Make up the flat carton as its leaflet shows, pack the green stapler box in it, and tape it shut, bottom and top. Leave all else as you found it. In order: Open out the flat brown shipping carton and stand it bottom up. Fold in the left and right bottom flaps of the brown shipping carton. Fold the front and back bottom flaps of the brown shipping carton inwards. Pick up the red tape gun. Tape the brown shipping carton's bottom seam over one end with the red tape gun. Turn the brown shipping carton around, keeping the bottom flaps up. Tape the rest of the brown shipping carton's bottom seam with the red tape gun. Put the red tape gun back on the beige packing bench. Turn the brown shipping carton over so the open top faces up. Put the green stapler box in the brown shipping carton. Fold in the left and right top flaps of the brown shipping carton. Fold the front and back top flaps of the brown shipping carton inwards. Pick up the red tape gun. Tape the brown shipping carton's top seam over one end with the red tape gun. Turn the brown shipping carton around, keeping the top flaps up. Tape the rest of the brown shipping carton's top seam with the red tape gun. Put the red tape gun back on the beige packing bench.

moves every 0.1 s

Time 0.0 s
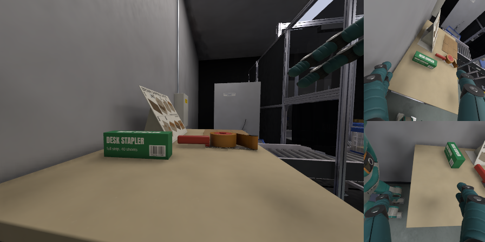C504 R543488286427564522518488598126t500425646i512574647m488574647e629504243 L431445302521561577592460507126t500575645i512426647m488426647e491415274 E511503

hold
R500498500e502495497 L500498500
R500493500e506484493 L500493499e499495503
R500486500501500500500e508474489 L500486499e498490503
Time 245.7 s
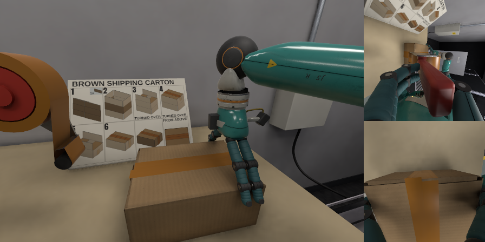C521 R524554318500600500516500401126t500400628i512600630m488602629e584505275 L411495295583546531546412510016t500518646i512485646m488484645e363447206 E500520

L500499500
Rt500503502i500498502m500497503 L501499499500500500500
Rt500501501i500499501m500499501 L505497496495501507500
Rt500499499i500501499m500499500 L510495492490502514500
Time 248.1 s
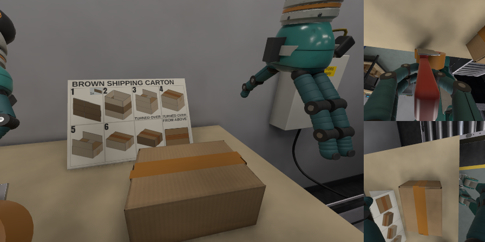C521 R543521309502598519518518403126t500398626i512601629m488602628e609476269 L423528290523576440593500536016t500516645i512483647m488483646e380470259 E500520

R541488482508500498500 L492518523492500496500e524513525
R542490482508500499500 L492518522498500499500e520506519
R543493480507499499500 L492518521503501501500
R541496481507499499500 L492522520506501502500
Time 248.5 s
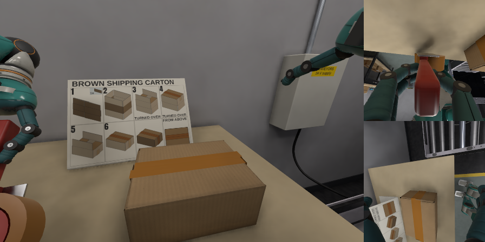C521 R561517302504595531519529406126t500398625i512601629m488602628e625470251 L420536300525572435593500536016t500516645i512483647m488484646e389475268 E500520

R532497485506500499500 L492528521509500503500
R522498490505500499500 L491534522512500504500
R511499496 L492536520513500504500i500522491m500517494
R504500499 L494535516513500504500
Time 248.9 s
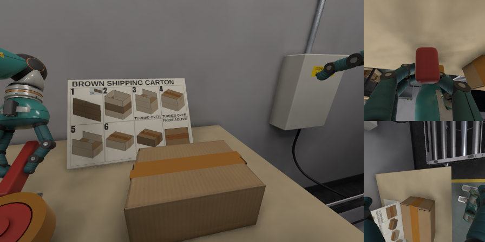C521 R571516297505592538520536409126t500398625i512601629m488602628e633465238 L416549309521581445593499536016t500516645i512483648m488484645e393480270 E500520

L496531512513500504500
L497528508512500504500
L498526506512500504500
L498525504511500503500
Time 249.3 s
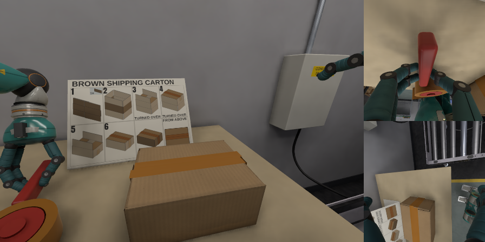C521 R571516297505593538520536409126t500398625i512601629m488602628e633465237 L415562313516590459593500536016t500516645i512483648m488484645e391484269 E500520

L499516502507500502500
L500506501
hold
hold
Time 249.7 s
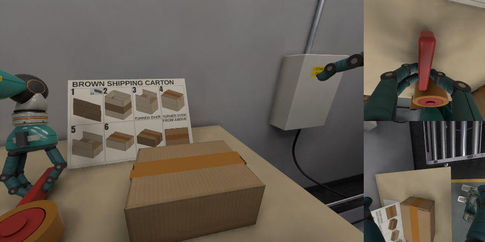C520 R571516297505593538520536409126t500398625i512601629m488602628e633465238 L414566314514592464594499535016t500516644i512483648m488483646e390484268 E500520

hold
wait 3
R500498502
hold
hold
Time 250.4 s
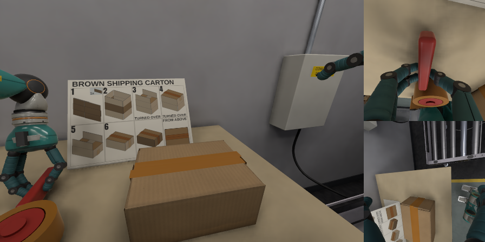C520 R571515298505593537520536409126t500398625i512601629m488602628e633465238 L414566314514592464594499535016t500516644i512483648m488483646e390484268 E500520

hold
L500503500501500501500t500487495i500512496m500509498
Lt500500499i500501500m500501500
Lt500502500i500499500m500499500
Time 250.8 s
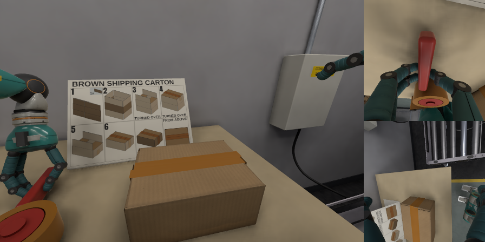C520 R571515298505593537520536409126t500398625i512601629m488602628e633465238 L414566314513593464594500535018t500517644i512482648m488482646e390484267 E500520

Lt500503500i500497500m500498500
L500502500t500503500i500496499m500497500
Lt500508500i500489499m500492500
Lt500517501i500483499m500483501
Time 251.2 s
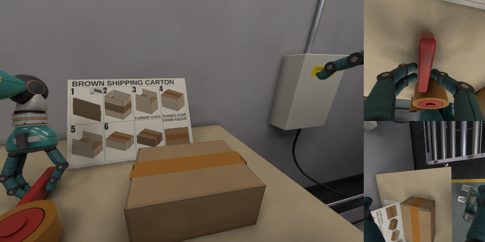C521 R571515298505593538520536409126t500398625i512601629m488602628e633465238 L414566314513593465594500535029t500523645i512476647m488477646e390484267 E500520

Lt500521501i500480499m500479500
Lm500485500
Li500492499
Lm500497500
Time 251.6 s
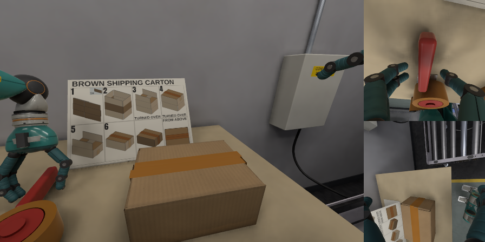C521 R571515298505593538520536409126t500398625i512601629m488602628e633465238 L414566313513593465594500535065t500542645i512459646m488460646e390484267 E500520

hold
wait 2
L500495501
L499486503
L498477505
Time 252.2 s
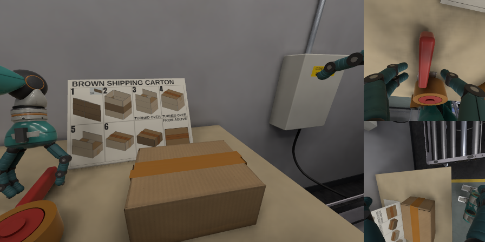C521 R571515298505593538520536409126t500398625i512601629m488602628e633465238 L414562314513593465594500535066t500542645i512459646m488459646e389483267 E500520

L497470506
L497463507501499501500
L498457507503499501500
L499453504508500502500
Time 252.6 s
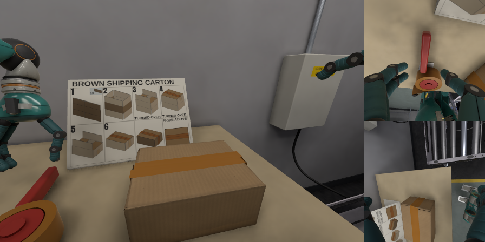C521 R571515298505593538520536409126t500398625i512601629m488602628e633465238 L413546317513594468593500536066t500542645i512459646m488459646e387475266 E500520

L501452500516501503500
L508454496522500504500
L519459491526500504500
L530468487527500505500
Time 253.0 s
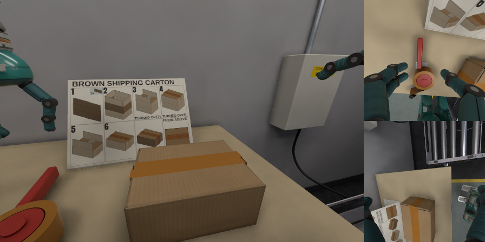C521 R571515298505593538520536409126t500398625i512601629m488602628e633465238 L418527316506600502594494535066t500542645i512459646m488459646e377462254 E500520

L539477484527500505500
L545485483525501504500
L546490482521501503500
L536495486513500501500
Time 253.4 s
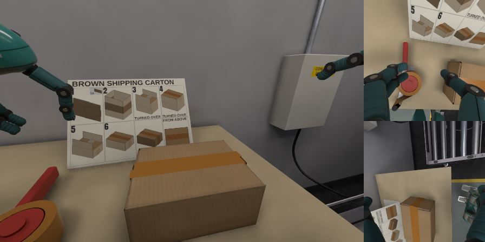C521 R571515298505593537520536409126t500398625i512601629m488602628e633465238 L436521309499594535594489531066t500542645i512459646m488459646e374457249 E500520

L518498493506500500500
hold
hold
hold
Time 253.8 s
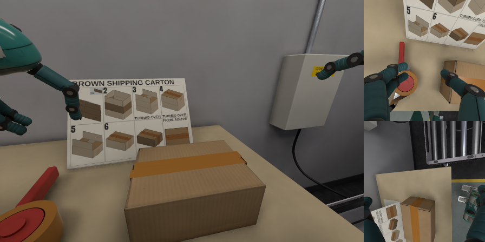C521 R571515298505593538520536409126t500398625i512601629m488602628e633465238 L439521309499593538594488531066t500542645i512459646m488459646e375457250 E500520

hold
hold
L500501501
hold
hold
